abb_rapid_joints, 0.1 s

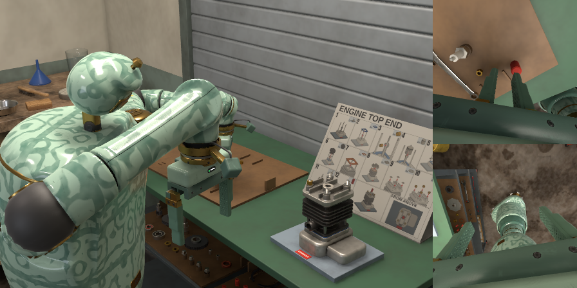R joints 144 49 -99 108 -103 132 -141, 399 -231 346, 0 0 -100, -44 -90 0, 110. L joints 106 120 -97 123 123 -110 46, 242 538 86, 1 -1 -100, 14 -99 1, 24. Torso joints 283. Base. Camera 647 -1035 833, -24 89 -38, 97 25 -3
T_ROB_R: MoveAbsJ [144.2,49.3,-99.3,107.9,-102.7,131.7,-141.2], vmax, fine, tool0;
T_ROB_R: g_MoveTo 110.0;
T_ROB_L: MoveAbsJ [106.4,119.8,-97.2,122.6,122.6,-109.8,46.5], vmax, fine, tool0;
T_ROB_L: g_MoveTo 24.3;
Set_torso [282.8];
Set_base [0.0,0.0,0.0];

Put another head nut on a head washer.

T_ROB_R: MoveAbsJ [143.7,49.3,-99.3,108.1,-102.8,131.3,-140.9], vmax, fine, tool0;
T_ROB_L: MoveAbsJ [104.6,124.8,-100.3,118.6,117.5,-103.9,60.8], vmax, fine, tool0;
Set_torso [285.3];
Set_base [0.0,-0.1,0.0];
